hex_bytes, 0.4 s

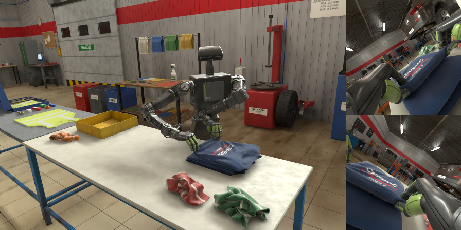R 100 639 1399, 51 80 -30, 62 -59 -51, 2, tips 22 34 125, 22 53 126, 8 50 127, -13 47 122, -28 49 109. L 237 642 1551, 16 80 -57, -34 59 73, 2, tips 16 -33 124, 21 -50 126, 9 -50 126, -13 -48 122, -28 -49 110. Base. Camera 729, -2 29 96, 100 6 0

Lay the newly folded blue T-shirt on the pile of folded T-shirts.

80962583285C803818FFF8008008008008008008008008008008008008008008008879C184D788838845FFF800800800800800800800800800800800800800800800800800800
